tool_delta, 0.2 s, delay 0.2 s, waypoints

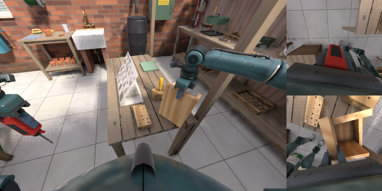R 185 365 379, -2 100 5, 65 -2 76, 18. L -400 315 185, 1 100 -1, 100 -1 1, 42. Base. Head 0 44. Camera 636, 0 70 72, 100 0 0

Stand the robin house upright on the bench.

R524507498501496554483 L499499498500501501490 B500500500
